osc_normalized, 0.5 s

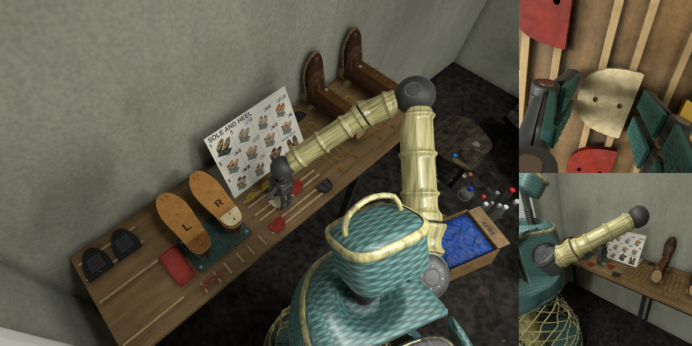R 563 -7 33, 0 1 -100, 95 30 1, 61. Base. Camera -57 279 1299, 51 -17 -84, -35 -94 -3

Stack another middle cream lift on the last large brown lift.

[0.000, 0.001, -0.042, 0.000, 0.001, -0.007, -0.09, 0.000, 0.000, 0.000]
